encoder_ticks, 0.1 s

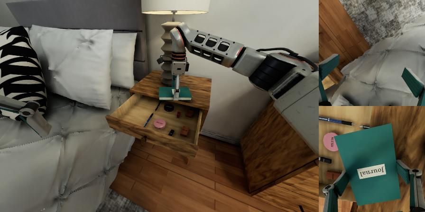R joints 143 34 -81 67 -136 127 -78, 813 -311 135, 0 0 -100, 92 -40 0, 109. L joints 169 42 -89 110 164 -127 116, 582 208 269, 0 0 -100, 0 100 0, 144. Torso joints 12. Camera 365 -33 452, 72 -30 -62, -38 -92 0
3675,2432,1128,2808,496,3495,1155,109,3974,2525,1033,3303,3912,607,3373,144,12

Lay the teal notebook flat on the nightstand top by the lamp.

3665,2476,1144,2811,474,3510,1246,102,3972,2525,1033,3304,3911,608,3373,144,13
